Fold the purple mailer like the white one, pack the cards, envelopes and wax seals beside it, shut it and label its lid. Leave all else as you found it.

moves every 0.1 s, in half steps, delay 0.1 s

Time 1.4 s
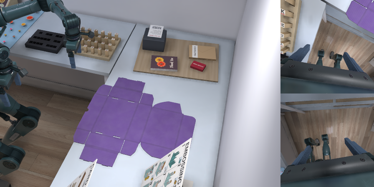C545 R373743487500600500490500401110e325701431 L422767571499600500490500401110e382723634

hold
R500496500 L500496500
R500486500e500486500 L500486500e500486500
R500470500e500468500 L500470500e500470500
R500456500e500456500 L500456500e500456500
R500448500e500452502 L500448500e500452500
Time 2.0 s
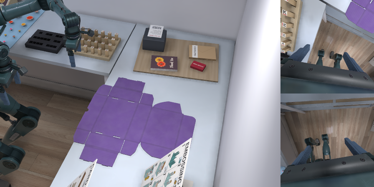C545 R373740487500600500490500401110e325698431 L422764571499600500490500401110e382720634

R500448500e500454502 L500448500e500452500
R500452500e500456500 L500452500e500454500
R500454500e500456500 L500454500e500456500
R500456500e500456500 L500456500e500456500
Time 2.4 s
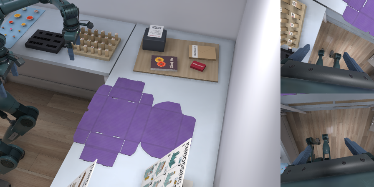C545 R373729487500600500490500401110e325689432 L422753571499600500490500401110e382710633

R500458500e500458500 L500458500e500458500
R500460500e500460500 L500460500e500458500
R500462500e500460500 L500462500e500460500
R500460500e500458500 L500460500e500460500
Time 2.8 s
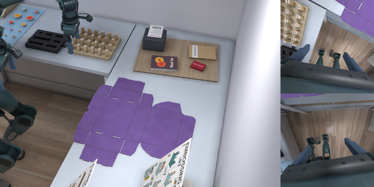C545 R373720487500600500490500401110e325680432 L422744571499600500490500401110e382701633

R500460500e500458500 L500460500e500460500
R500464500e500460498 L500466500e500462502
R500478500e500470498 L500478500e502470502
hold
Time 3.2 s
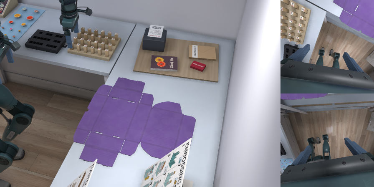C545 R373712487500600500490500401110e325671432 L422736571499600500490500401110e382692633

hold
hold
hold
hold
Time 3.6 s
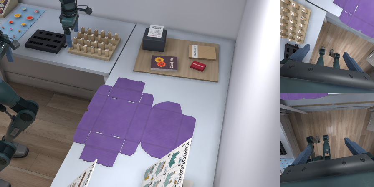C545 R373711487500600500490500401110e325670431 L422735571499600500490500401110e382691634

B502500499
B508500495
B519500488
B531500481
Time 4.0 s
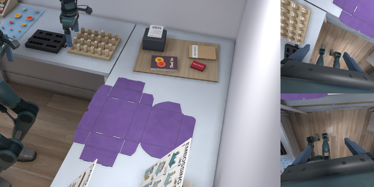C545 R374711487500600500489500401110e325669431 L423735570500600500489500401110e383691633

B542500474
B552499469
B560498464
B564498461
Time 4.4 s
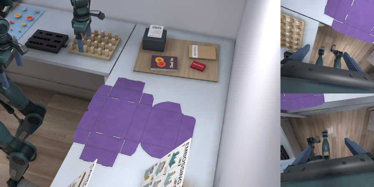C545 R385711479500600500482500402110e333669427 L440735559500600500482500402110e405691625

B567498458
B569498458
B569498458
B566498460
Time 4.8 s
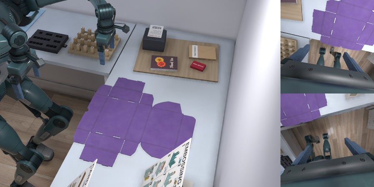C545 R403711464500600500471500404110e345669419 L467735538499600500471500404110e440691606

B561499462
B553499467
B545499472
B535499478
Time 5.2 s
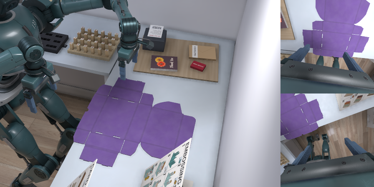C545 R418711449500600500460500408110e356669410 L490735515499600501461500408110e470691586

B524500485
B513500492
hold
hold
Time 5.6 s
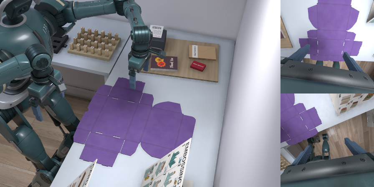C545 R425711441500600500456500410110e360669406 L499735503499600501456500410110e483691576

hold
hold
hold
hold
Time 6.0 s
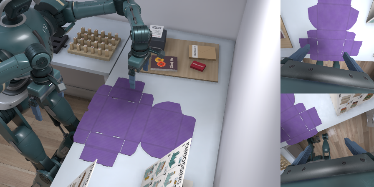C545 R424711442500600500456500410110e360669406 L499735504500600501456500410110e483691576

R501500504502502500460 L497502503500500500460
R510504529515508499460 L485520521500498498460
R521506556528516496460 L472540543498496498460
R526508569532520495460 L466550554498494498460
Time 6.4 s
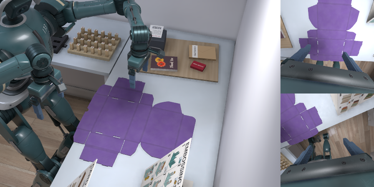C545 R425712444500600504454503411097e360670406 L497736505500600501457501410101e483691578

R525506571534520495460e513504499 L465550556498494498460
R524504569535520498460e512502501 L466548554498496498460
R522500566535522499460 L465550556498496498460
R521496564534522501460 L465550556498494498460
